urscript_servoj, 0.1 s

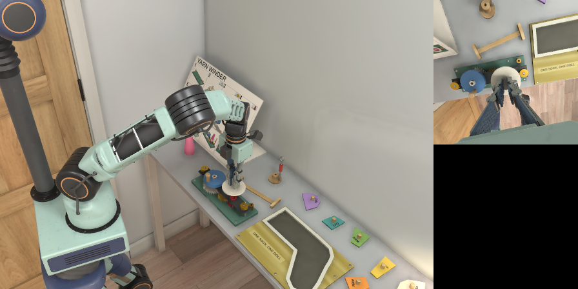R joints 34 49 57 109 127 -54 31, 490 67 125, -1 -1 -100, 32 -95 1, 10. Torso joints 382. Base. Camera 23 -921 1176, 29 72 -63, 93 -38 0
servoj([0.5929, 0.8576, 0.9984, 1.9013, 2.2202, -0.9406, 0.5466])
rq_move(236)
set_torso([0.382])
set_base([0.000, 0.000, 0.0000])

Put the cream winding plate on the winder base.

servoj([0.6043, 0.8561, 1.0025, 1.9086, 2.2206, -0.9310, 0.5423])
rq_move(255)
set_base([0.000, 0.000, -0.0001])
